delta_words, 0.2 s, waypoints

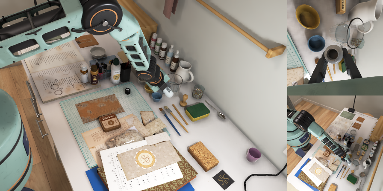R 199 811 867, 49 80 35, 67 -60 44, 34. Camera 883, 8 70 71, 99 -12 0

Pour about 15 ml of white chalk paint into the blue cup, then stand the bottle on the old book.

R right 6 down 11 tipnear 2 tipright 10 close 10
